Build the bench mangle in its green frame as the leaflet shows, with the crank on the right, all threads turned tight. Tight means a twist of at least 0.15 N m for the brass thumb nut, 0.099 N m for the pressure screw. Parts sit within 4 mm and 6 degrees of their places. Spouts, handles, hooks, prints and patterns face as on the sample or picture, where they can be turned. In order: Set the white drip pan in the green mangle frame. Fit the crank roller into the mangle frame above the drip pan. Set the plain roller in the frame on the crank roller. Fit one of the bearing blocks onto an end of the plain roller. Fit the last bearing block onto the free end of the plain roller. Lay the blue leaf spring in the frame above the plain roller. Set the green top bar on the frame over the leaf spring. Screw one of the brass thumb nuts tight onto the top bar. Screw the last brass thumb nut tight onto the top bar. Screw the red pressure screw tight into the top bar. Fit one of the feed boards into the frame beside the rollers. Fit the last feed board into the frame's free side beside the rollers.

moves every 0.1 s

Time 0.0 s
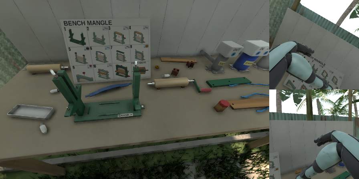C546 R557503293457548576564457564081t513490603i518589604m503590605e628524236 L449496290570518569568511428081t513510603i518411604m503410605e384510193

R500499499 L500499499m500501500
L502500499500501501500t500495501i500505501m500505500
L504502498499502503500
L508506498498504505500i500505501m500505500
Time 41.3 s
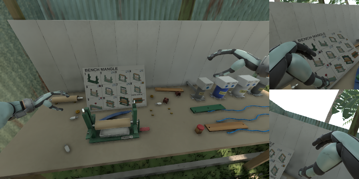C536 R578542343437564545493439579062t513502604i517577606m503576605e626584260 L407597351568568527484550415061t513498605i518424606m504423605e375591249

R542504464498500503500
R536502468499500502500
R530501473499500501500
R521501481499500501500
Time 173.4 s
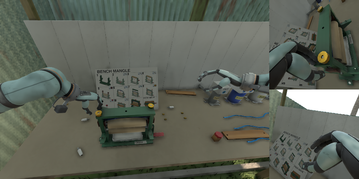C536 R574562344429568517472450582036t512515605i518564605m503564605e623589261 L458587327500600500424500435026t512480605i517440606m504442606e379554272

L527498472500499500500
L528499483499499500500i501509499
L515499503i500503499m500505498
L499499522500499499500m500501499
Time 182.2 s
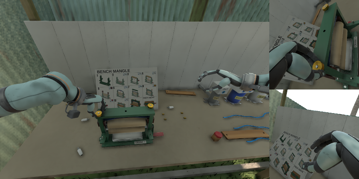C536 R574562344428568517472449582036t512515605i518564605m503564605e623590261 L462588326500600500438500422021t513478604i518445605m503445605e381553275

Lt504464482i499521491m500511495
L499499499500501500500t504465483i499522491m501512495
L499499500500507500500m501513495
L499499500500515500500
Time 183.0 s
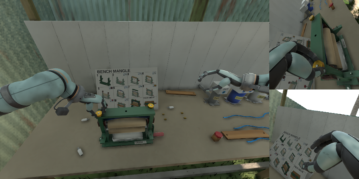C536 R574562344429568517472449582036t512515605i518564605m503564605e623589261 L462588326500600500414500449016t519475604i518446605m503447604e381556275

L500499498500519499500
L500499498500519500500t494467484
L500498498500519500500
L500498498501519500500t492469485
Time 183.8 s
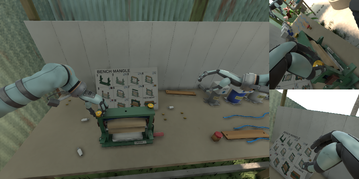C536 R574562344429568517472449582036t512515605i518564605m503564605e623589261 L462588326500600500400500494015t521474604i521446605m502447604e385561280

Lt486474488i496517493
Lt486475489i496516494
L500499500t492480492i498513495m501507497
Lt496494498i500505499m501503499
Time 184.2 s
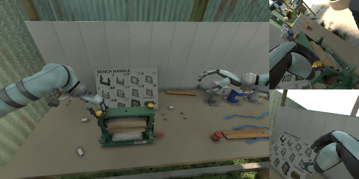C536 R574562344429568517472449581036t512515605i518564605m503564605e623590262 L462588326501600500400501494015t520474604i519445605m502446605e385561280

Lt501500500i501500500m500499500
Lt500501500i501499500
Lt499501500i500498500m500498500
Lt498502500i500498500m500497500
Lt497506500i500494500m500493500
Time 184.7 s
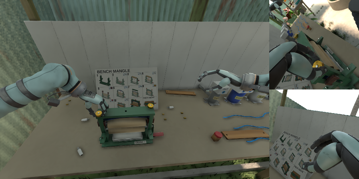C536 R574562344429568517472449582036t512515605i518564605m503564605e623590261 L462588326500600500400500494020t522477604i520443605m502444605e385561280

Lt493510500i499492500m501492500
Lt491510500i499495500
Lt493505500i498498500
Lt497501500
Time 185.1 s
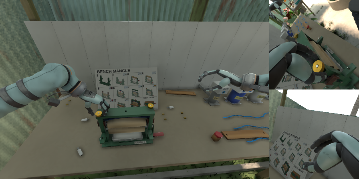C536 R574562344429568517472449582036t512515605i518564605m503564605e623589261 L462588326500600500400500494037t514486604i519437605m503437605e386561280

Lm501500500
Lt500499500
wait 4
L498499499
hold
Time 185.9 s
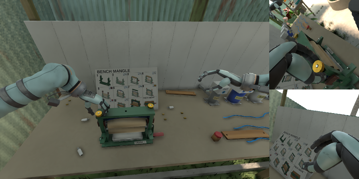C536 R574562344429568517472449582036t512515605i518564605m503564605e623589261 L461588326500600500400500494036t513485604i518437605m504437605e385561280

hold
hold
L500499499500485500500
L500499499500469500500
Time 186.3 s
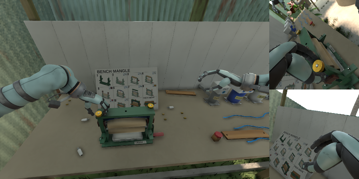C536 R574562344428568517472449582036t512515605i518564605m503564605e623589261 L461588326500600500402500478036t513485604i518437605m504437605e384561279

L499498498500463500500
L500498498500463500500e493490492
L500498498500463500500
L500499499500466500500
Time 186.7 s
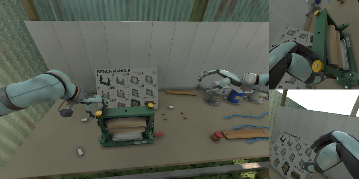C536 R574562344429568517472449581036t512515605i518564605m503564605e623589261 L462588326500600500429500430036t513485604i518437605m504437605e381555275

L500498500501479499500
hold
L499499499500499500500
hold
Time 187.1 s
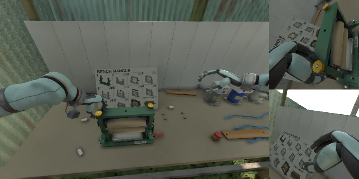C536 R574562344429568517472449582036t512515605i518564605m503564605e623589261 L462588326500600500438500421036t513485604i518437605m504437605e381553275

Lt499498500i500503500m500502500
Lt499492500i500508500m500508500
Lt500489500i500511500m500511500
Lt500496500i500502500m500501500
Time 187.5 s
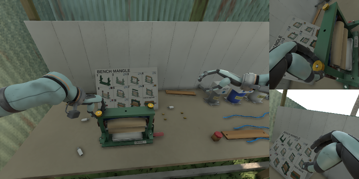C536 R574562344429568517472449582036t512515605i518564605m503564605e623589261 L462588326500600500438500421022t513479604i518444606m504444605e381553275

Lt501486497i500508498m500503499
Lt503473490i499516493m500505497
L500499498500501500500t504466485i499522491m500510496
L500499499500508500500
L500498499500515500500t504467484i499524490m500510497
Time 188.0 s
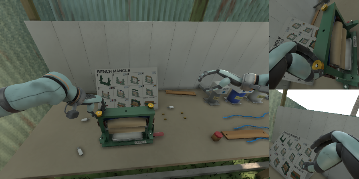C536 R574562344429568517472449582036t512515605i518564605m503564605e623589261 L462588326500600500434500425019t513476604i517444605m503446604e381553275

L500498499500518500500
L500498499500519500500
L500498499500519500500i493520491
L501498499500519500500
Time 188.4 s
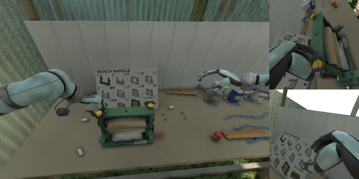C536 R574562344429568517472449582036t512515605i518564605m503564605e623589261 L462588326500600500416500446016t517475604i523447605m502447604e381556275

L500498499500519500500
L498499500500518500500
L498499501500518500500t499468484i502523490m502510495
L498499502500518500500
